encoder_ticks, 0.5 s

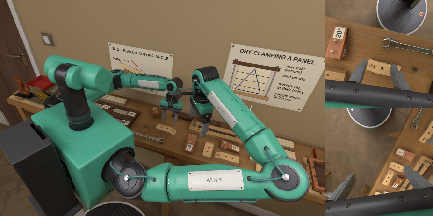R joints 123 57 -88 123 -58 104 -75, 407 -242 317, 0 0 -100, 56 83 0, 110. L joints 82 18 -76 97 95 -100 103, 514 -11 116, -19 -8 -98, -39 92 0, 53. Torso joints 598. Base. Camera -155 -550 885, 59 52 -62, 68 -74 2
3445,2691,1049,3449,1386,3230,1199,110,2976,2255,1181,3157,3132,915,3220,53,598,0,0,2048

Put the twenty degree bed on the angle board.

3445,2690,1050,3448,1387,3230,1199,110,2989,2063,1148,2932,3098,950,3182,53,598,0,0,2048
